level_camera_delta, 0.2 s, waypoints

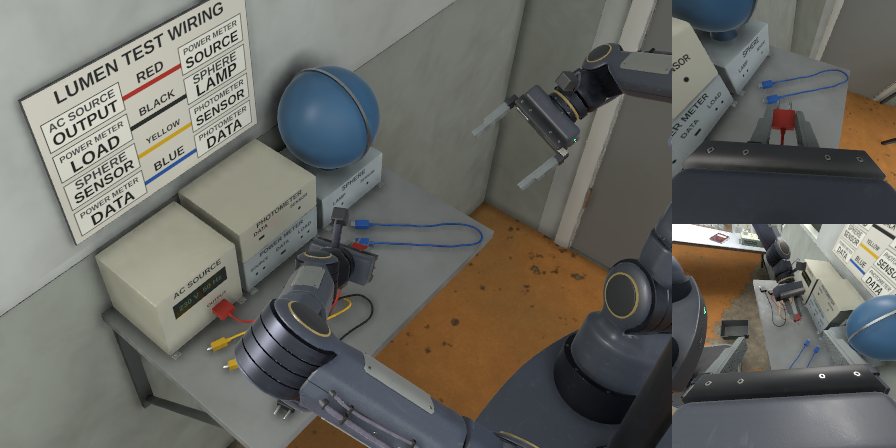R 280 856 938, -77 52 -38, -57 -28 77, 110. L 39 1039 887, 32 58 75, 92 0 -39, 31. Base. Camera 1138, 0 74 68, 100 0 0

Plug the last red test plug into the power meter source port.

R500500500500500500500 L486470494500481500469 B500500500
